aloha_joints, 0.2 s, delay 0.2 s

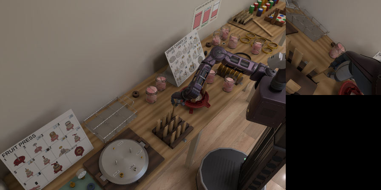R joints 105 6 -122 94 67 -73 118, 536 28 153, 0 0 -100, 93 -37 0, 3, tips 13 31 105, 20 47 106, 5 46 106, -8 34 53, -18 33 48. Torso joints 642. Base. Camera 341 1029 1331, 26 -62 -74, -92 -39 0
[1.831, 0.100, -2.127, 1.644, 1.163, -1.270, 2.060, 0.04, 0.013, 0.031, 0.105, 0.020, 0.047, 0.106, 0.005, 0.046, 0.106, -0.008, 0.034, 0.053, -0.018, 0.033, 0.048, 0.642, 0.000, 0.000, 0.000]

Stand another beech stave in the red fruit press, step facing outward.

[2.018, 0.445, -2.140, 1.926, 1.122, -1.055, 1.668, 0.00, 0.013, 0.037, 0.103, 0.019, 0.045, 0.105, 0.005, 0.042, 0.104, -0.008, 0.034, 0.051, -0.018, 0.033, 0.047, 0.641, 0.000, 0.000, 0.000]
